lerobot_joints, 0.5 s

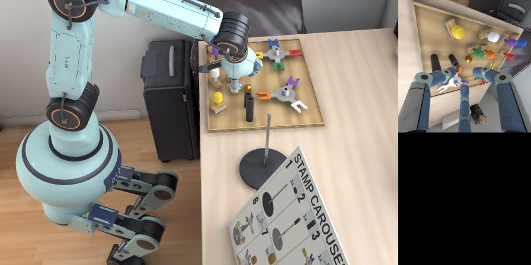R joints -4 0 99 29 66 -91, 451 145 884, 2 46 -89, 12 88 46, 37, tips 0 -27 147, 23 13 147, -23 13 147. Torso joints 9. Base. Camera 573 -740 1644, -19 64 -74, 98 21 -7
{"j1.pos": -4.3, "j2.pos": -0.2, "j3.pos": 99.4, "j4.pos": 29.1, "j5.pos": 66.2, "j6.pos": -90.8, "grip.pos": 26, "thumb_x.pos": 0.0, "thumb_y.pos": -26.8, "thumb_z.pos": 146.5, "index_x.pos": 22.8, "index_y.pos": 13.3, "index_z.pos": 146.6, "middle_x.pos": -22.8, "middle_y.pos": 13.3, "middle_z.pos": 146.6, "t1.pos": 9.5, "forward.pos": 0.0, "left.pos": 0.0, "turn_left.pos": 0.0}

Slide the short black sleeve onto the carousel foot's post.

{"j1.pos": -2.6, "j2.pos": -4.7, "j3.pos": 110.8, "j4.pos": 43.3, "j5.pos": 51.5, "j6.pos": -89.5, "grip.pos": 26, "thumb_x.pos": 0.0, "thumb_y.pos": -26.7, "thumb_z.pos": 146.5, "index_x.pos": 23.0, "index_y.pos": 13.5, "index_z.pos": 146.7, "middle_x.pos": -23.1, "middle_y.pos": 13.5, "middle_z.pos": 146.7, "t1.pos": 9.5, "forward.pos": 0.0, "left.pos": -0.2, "turn_left.pos": 0.0}
